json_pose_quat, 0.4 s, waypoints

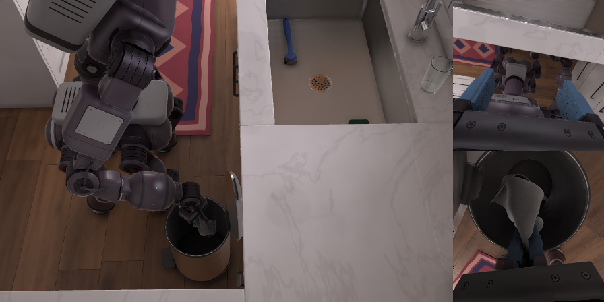R 346 -415 429, 5 -4 -100, -65 -76 0, 7. L 553 -41 1189, 0 0 -100, 0 -100 0, 94. Camera 473 -1083 1971, -1 52 -85, 100 -1 -1
{"right": {"position": [0.346, -0.415, 0.429], "rotation": [0.011, 0.938, -0.346, 0.028], "gripper": 0.007}, "left": {"position": [0.553, -0.041, 1.189], "rotation": [0.000, 1.000, 0.000, 0.000], "gripper": 0.094}}

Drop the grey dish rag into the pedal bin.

{"right": {"position": [0.344, -0.415, 0.394], "rotation": [0.011, 0.938, -0.346, 0.029], "gripper": 0.008}}
